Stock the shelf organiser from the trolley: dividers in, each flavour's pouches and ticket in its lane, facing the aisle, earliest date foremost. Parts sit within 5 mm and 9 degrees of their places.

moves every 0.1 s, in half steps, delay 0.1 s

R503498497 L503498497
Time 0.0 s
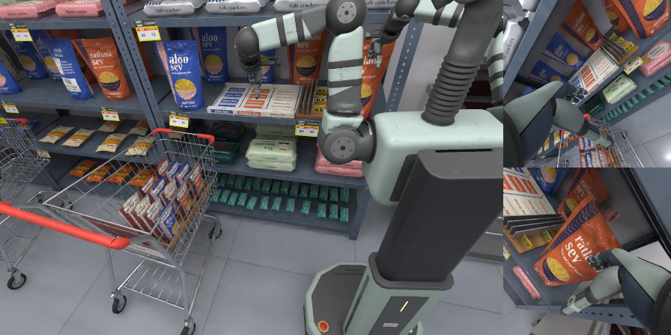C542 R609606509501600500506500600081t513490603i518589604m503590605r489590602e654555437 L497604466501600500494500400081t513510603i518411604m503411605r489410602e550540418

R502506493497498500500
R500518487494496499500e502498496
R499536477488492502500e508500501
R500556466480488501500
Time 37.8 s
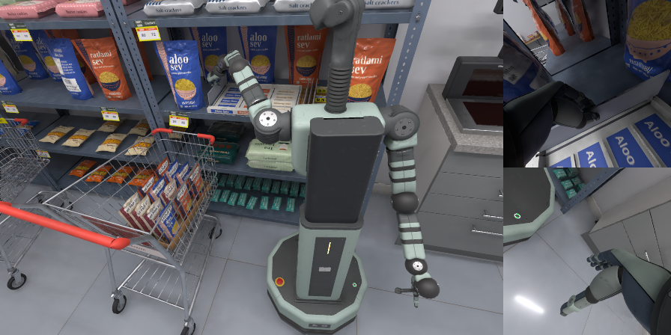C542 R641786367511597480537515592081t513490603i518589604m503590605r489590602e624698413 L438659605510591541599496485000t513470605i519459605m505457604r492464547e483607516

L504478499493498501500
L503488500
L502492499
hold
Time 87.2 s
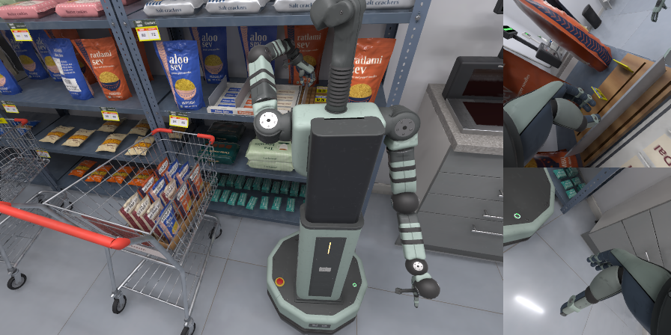C542 R641786367511597480537515592081t513490603i518589604m503590605r489590602e624698413 L555653571501600503403500524014t513474604i520447606m505448606r492466555e501594514

L496516501
L493522501
L494526499
L497524500502500499500
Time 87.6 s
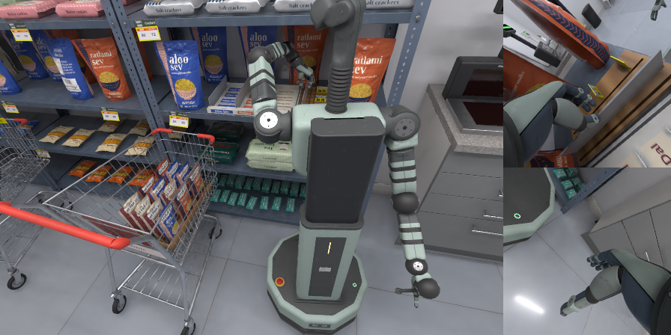C542 R641786367511597480537515592081t513490603i518589604m503590605r489590602e624698413 L554657572501600503403500524014t513474604i520447606m505448606r492466555e500596515

L502522499
L503518497
L502514496
L500508497
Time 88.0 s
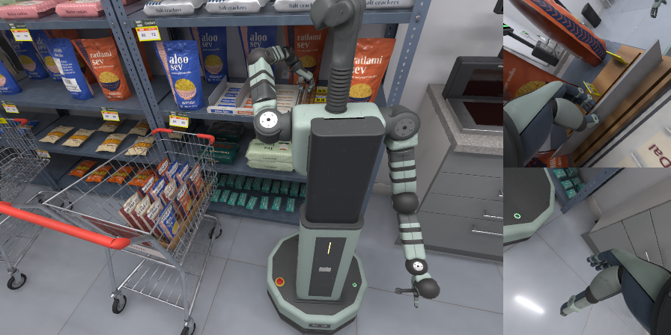C542 R641786367511597480537515592081t513490603i518589604m503590605r489590602e624698413 L555662572501600504403500524014t513474604i520447606m505448606r492466555e501597515

hold
L499500498
Lt500498500i500503500m500502500
Lt500495500i500506500m500506500
hold
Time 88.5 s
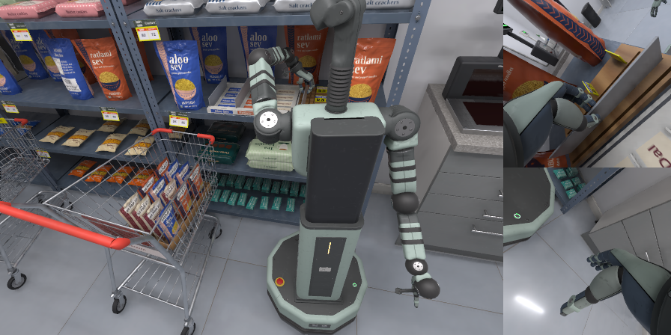C542 R641786367511597480537515592081t513490603i518589604m503590605r489590602e624698413 L555662572501600504403500524010t513473605i520450606m505449606r492466555e501598515

Lt500495500i500506500m500506500
Lt500495500i500506500m500506500
Lt500495500
Lt500497499i499502499m500502499
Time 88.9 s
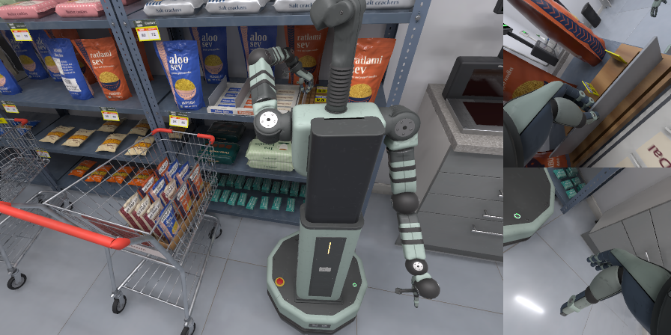C542 R641786367511597480537515592081t513490603i518589604m503590605r489590602e624698413 L555662572501600504403500524001t513469605i521455606m505455607r492466555e501598515

Lt501492497i498503498m500503497r500500498
Lt501488495i498505497m500505496
Lt501487495i499504498r500500497
Li500503498m499503498
Lt501488496i500503498r500500498
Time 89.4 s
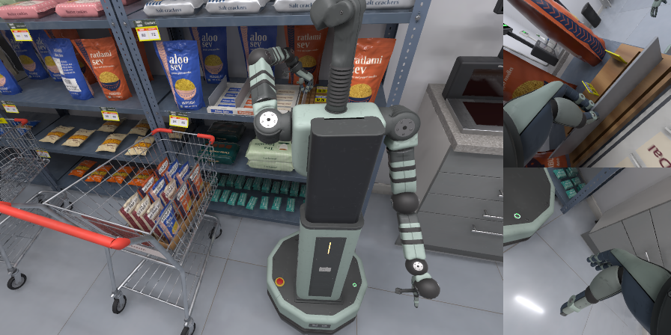C542 R641786367511597480537515592081t513490603i518589604m503590605r489590602e624698413 L555662572501600504403500524000t513469605i520457606m506456605r492466553e501598515

Li499503498r500500498
hold
Li499503498r500500498
hold
L499492498i500503498r500500498
L499484498
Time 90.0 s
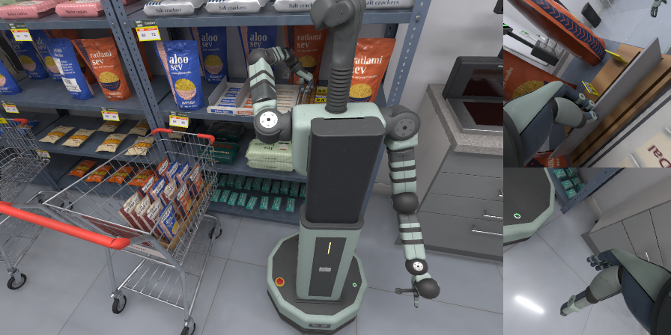C542 R641786367511597480537515592081t513490603i518589604m503590605r489590602e624698413 L555662572501600504403500524000t512469605i520457606m505456605r492466550e501598515

L500468497
L500450497i499503498r500499499
L497430497
L492420499499500498500
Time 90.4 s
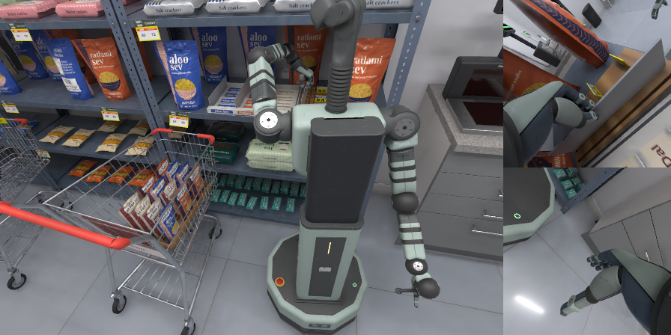C542 R641786367511597480537515592081t513490603i518589604m503590605r489590602e624698413 L555654572501600504403500524000t512469605i520458605m505455605r492466548e500594514

L475426510499500496500
L461448519496500493500t503488495i499501498r500499499
L455484524496500493500
L459518523498500494500
